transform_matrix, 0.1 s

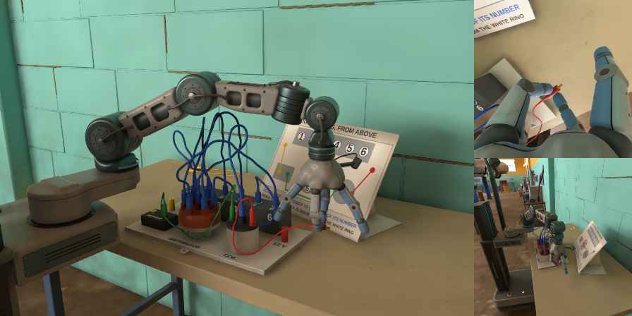R 437 -491 86, 0 -1 -100, -96 -29 0, 8, tips 0 -14 157, 102 0 154, 0 13 157, -102 0 153. Base. Camera -455 -994 529, 73 62 -27, 64 -77 -2
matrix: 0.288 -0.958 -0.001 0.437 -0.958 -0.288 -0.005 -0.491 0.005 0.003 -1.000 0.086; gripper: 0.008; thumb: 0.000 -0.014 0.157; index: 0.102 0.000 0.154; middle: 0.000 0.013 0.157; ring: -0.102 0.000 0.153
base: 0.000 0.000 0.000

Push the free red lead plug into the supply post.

matrix: 0.201 -0.980 0.002 0.453 -0.980 -0.201 -0.009 -0.463 0.009 0.000 -1.000 0.089; gripper: 0.000; thumb: 0.000 -0.010 0.155; index: 0.102 0.000 0.153; middle: 0.000 0.005 0.154; ring: -0.103 0.000 0.153
